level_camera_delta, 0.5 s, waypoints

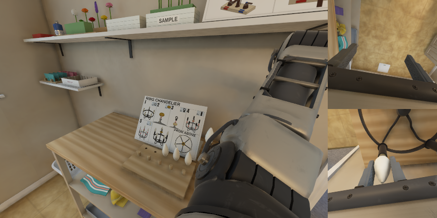R 457 330 487, 0 100 -1, -93 1 36, 34. L -347 59 17, 0 100 0, -47 0 -88, 110. Base. Head -62 24. Camera 1386, 0 41 91, 100 0 0

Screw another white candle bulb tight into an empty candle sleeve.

R500501500500489501510 L500500500 B500500500
